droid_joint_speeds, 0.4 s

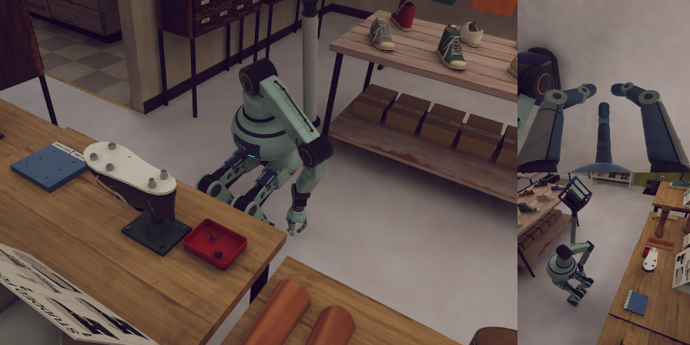R joints -75 108 95 -151 29 153, -64 243 117, 1 0 -100, 25 97 1, 27, tips 0 -21 147, 18 11 147, -18 11 146. Torso joints 8. Base. Camera 1195 927 1561, -64 -47 -61, -63 77 6

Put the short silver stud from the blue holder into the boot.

[0.06, -0.01, 0.04, -0.05, 0.04, -0.01, 0.81, 0.000, 0.000, 0.000, 0.000, 0.000, 0.000, 0.000, 0.000, 0.000, 0.000, 0.000, 0.000, 0.000]
